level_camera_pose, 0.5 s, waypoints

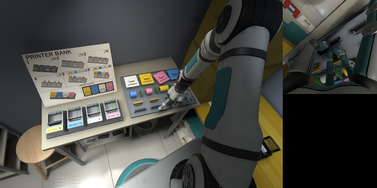R 271 790 469, 0 100 1, -28 -1 96, 10, tips 0 -13 147, 107 -35 135, 7 10 147, -7 10 146, -108 -35 134. Base. Camera 815, 8 83 55, 100 -10 0
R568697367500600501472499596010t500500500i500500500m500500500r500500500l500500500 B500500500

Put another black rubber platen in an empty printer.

R556685364501600498472502596000t500505497i492503506m498497498r502497498l503501503
